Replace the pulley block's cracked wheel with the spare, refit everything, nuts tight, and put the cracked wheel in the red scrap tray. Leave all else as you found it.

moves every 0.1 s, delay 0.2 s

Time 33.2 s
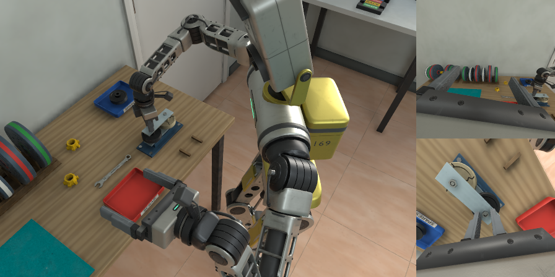C551 R442741461500600500544500410022e485674518 L457640334413507549549524583110e526705298

R500500500500522500500
R500500500500542500500
R500501500500551500500
R500500500500553500500
R500500500500554500500
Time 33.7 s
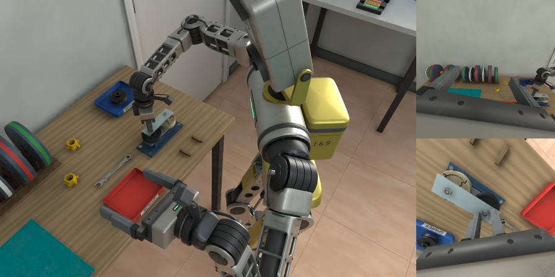C551 R442741461500600500503500400022e485675518 L457640334413507549549524583110e526705298

R500500500500553500500
R500500500500553500500e500500500
R500500500500553500500
R500500500500553500500
R500500500500553500500
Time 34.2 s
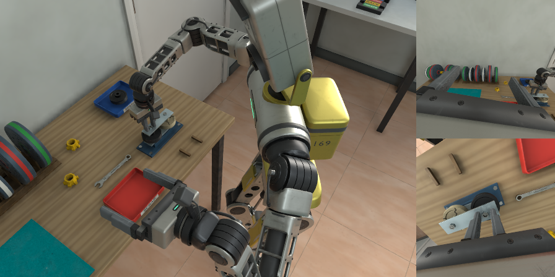C551 R442741461500600500417500444022e485676518 L457640334413507549549524583110e526705298

R500500500500553500500
R500500500500553500500
R500500500500554500500
R500500500500554500500
R500500500500553500500e500500500
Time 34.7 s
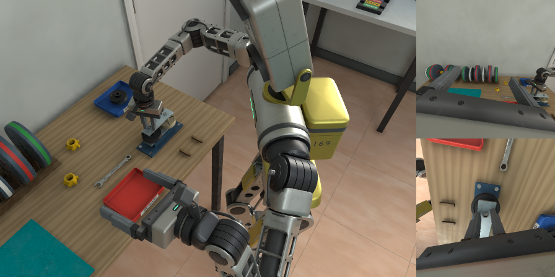C551 R442741461500600500408500540022e485678518 L457641334413507549549524583110e526705298

R500500500500553500500
R500500500500553500500
R500501500501553500500
R500500500501553500500
R500500500500553500500
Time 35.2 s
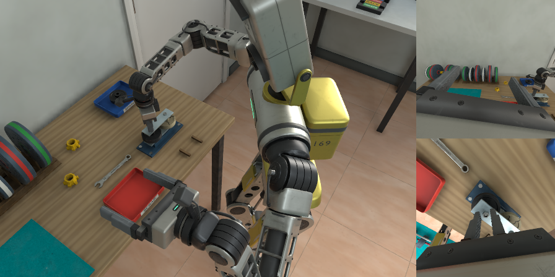C551 R443741461500600500485500599022e486679518 L457640334413507549549524583110e526705298

R500500500500553500500
R500500500500553500500
R500500500500553500500e500501500
R500500500500553500500
R500500500500553500500
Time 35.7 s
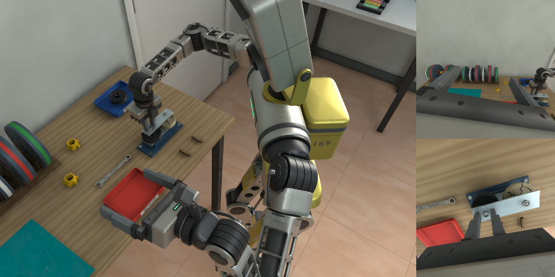C551 R442741461500600500576500566022e486682518 L457641334413507549549524583110e526705298

R500500500500550500500
R500500500500531500500
R500500500500511500500
hold
R500500500
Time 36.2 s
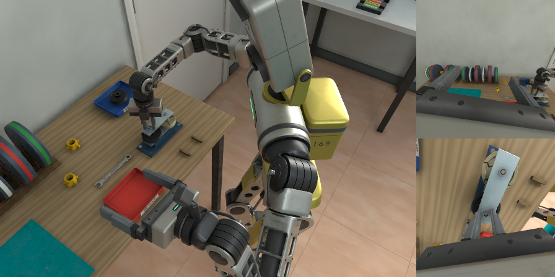C551 R442741461500600500600500494022e487683518 L457640334413507549549524583110e526705297

R500500500500500500478
hold
hold
hold
R499500500500496500500
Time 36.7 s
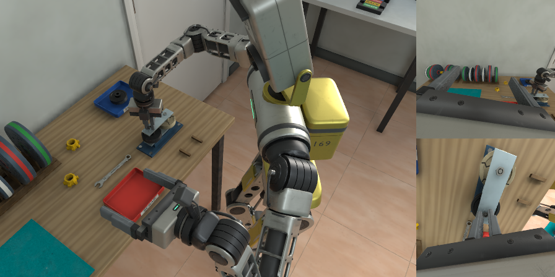C551 R443741461500600500600500493012e487683518 L458640334413507549549524583110e526705297

R499500500500477500500
R499500500500457500500
R499500500500448500500
R499500500500447500500e499493501
R499500500500447500500
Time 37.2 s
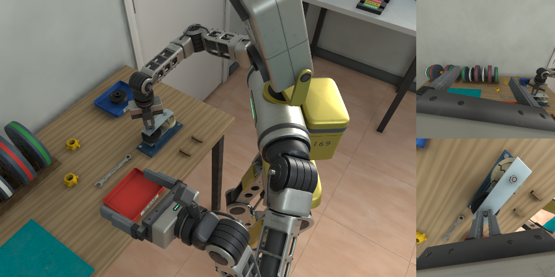C551 R443741461501600500590499544012e486682518 L458640334413507549549524583110e526705297

R499500500500446500500
R499500500500446501500
R499500500499446500500
R499500500499446500500
R499500500500447501500
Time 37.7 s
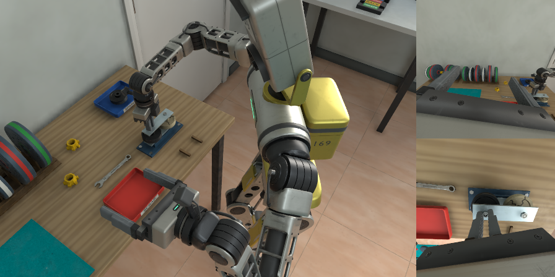C551 R443741461501600500510500599012e486680518 L458641334413507549549524583110e526705298

R499500500500447501500
R499500499500446500500e499493501
R499500499500446500500
R499500499499447500500
R499500499499447500500
